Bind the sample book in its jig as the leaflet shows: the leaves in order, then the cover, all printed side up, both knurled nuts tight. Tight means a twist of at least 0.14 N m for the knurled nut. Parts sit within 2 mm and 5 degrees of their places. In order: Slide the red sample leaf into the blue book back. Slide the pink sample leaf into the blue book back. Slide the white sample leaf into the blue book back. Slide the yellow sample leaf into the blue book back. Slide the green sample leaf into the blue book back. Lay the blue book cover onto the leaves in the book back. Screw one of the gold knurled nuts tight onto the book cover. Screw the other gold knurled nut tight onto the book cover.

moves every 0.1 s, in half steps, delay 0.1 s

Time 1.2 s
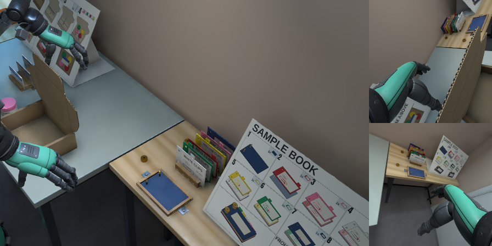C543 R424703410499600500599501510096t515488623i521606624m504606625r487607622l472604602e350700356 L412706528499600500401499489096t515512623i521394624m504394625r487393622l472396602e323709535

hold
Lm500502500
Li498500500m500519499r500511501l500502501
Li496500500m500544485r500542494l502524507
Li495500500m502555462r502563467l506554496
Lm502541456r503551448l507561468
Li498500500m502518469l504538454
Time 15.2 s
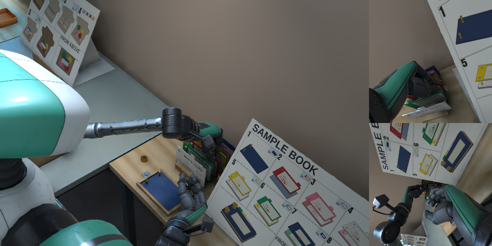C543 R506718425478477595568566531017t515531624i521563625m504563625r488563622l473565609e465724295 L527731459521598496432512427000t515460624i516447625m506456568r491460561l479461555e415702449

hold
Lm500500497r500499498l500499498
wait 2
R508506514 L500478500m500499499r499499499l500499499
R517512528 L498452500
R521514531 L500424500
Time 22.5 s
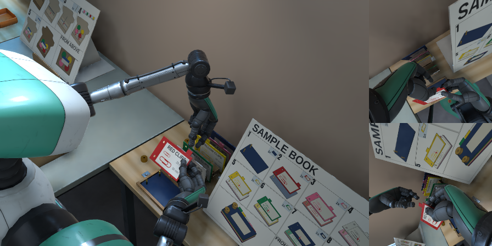C543 R505722441476484596571564529000t515540623i521554625m504551625r487548622l472550609e467727311 L514713454467578447439439449006t515468624i516438625m506457574r490459565l478461559e433679454

R494516492477504521500e504500504 L529516527525494471500
R494516490475504523500e510500506 L529516525527494473500
R494518490473504525500e518500507 L529516525527494473500
R494518492473506525500e526500509 L529518523527494473500
R494518492473506523500e534498511 L529518525527494473500
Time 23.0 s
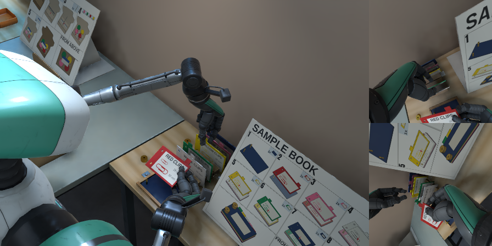C543 R504727439482501598557581510000t515540623i521554625m504551625r487548622l472550609e470727312 L522718462489594466431469435006t515468624i516438625m506457574r490460566l479461560e427684455

R492520492473504523500e538496511 L529518525527494473500
R494520492475504523500e540496515 L529518525525494471500
R494518492475504523500e529498521 L529518525525494471500
R494518492475504523500e515500528 L527520521525494473500
R496514494479502521500 L523514519521496477500
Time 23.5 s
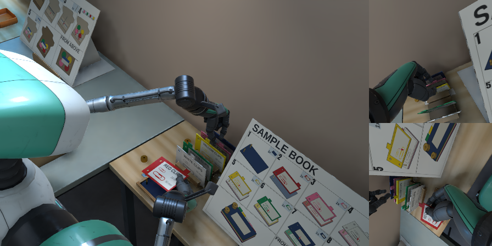C543 R503733437484520597540591487000t515540623i521554625m504551625r487548622l472550609e477726316 L531723469514598488431501428006t515468624i516438625m506457574r490460566l479461560e422689455

R498512496484502514500 L516512514516496484500
L508506508510498490500
R498500500496500502500t499510497r501499499
hold
L500498500
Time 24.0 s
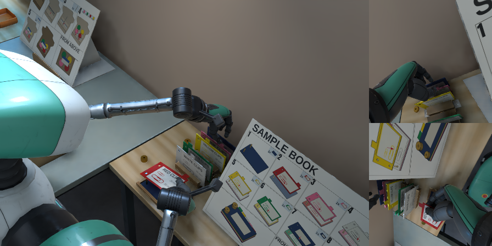C543 R502735436484527595534592480000t515540624i521554625m504551625r487548621l472550609e478726319 L533724471522598496432512428006t515468624i516438625m506457574r490460566l479461560e421691455

hold
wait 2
R500504498498500498500 L500512500
R500508498498500494500 L500526500
R502510498496500492500 L500534498
R502510500496498492500 L500528500
